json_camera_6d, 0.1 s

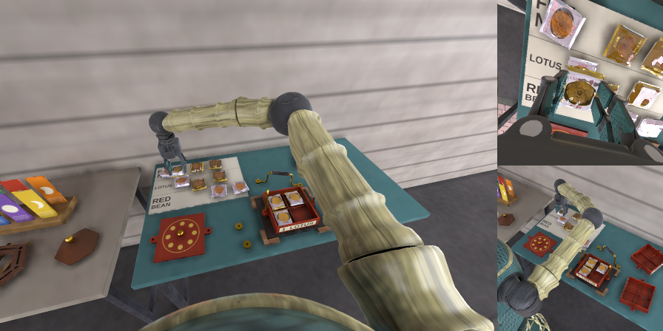R -326 12 863, 0 74 67, 97 -17 19, 51. Base. Head -10 41. Camera 694, 0 -75 -66
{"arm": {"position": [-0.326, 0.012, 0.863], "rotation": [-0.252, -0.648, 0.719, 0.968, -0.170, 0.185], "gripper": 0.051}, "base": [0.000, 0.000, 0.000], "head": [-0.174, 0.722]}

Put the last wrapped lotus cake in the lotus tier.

{"arm": {"position": [-0.272, -0.001, 0.859], "rotation": [-0.251, -0.642, 0.724, 0.968, -0.172, 0.183], "gripper": 0.050}, "base": [0.000, 0.000, 0.000], "head": [-0.171, 0.722]}
